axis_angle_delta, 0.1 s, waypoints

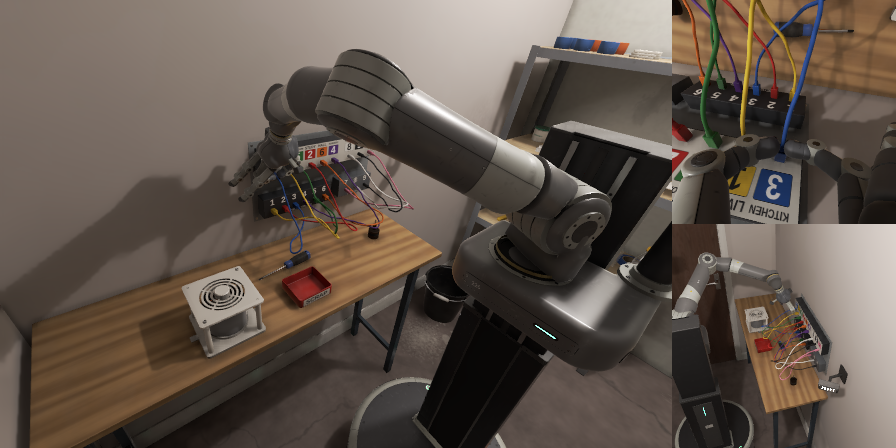R 229 -679 1120, -13 -44 -89, 99 2 -15, 4, tips 0 -18 159, 30 126 156, 0 10 157, -30 125 157. Base. Camera 661 139 1562, -54 -64 -55, -79 61 7

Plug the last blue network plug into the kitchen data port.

position: -0.1 -0.2 0.1; rotation: -0.40 -0.82 0.41 0.5; gripper: 0.0; thumb: 0.0 0.6 -0.3; index: 0.0 0.0 0.0; middle: 0.0 -0.3 0.0; ring: 0.0 0.2 -0.1
base: 0.0 0.0 0.0
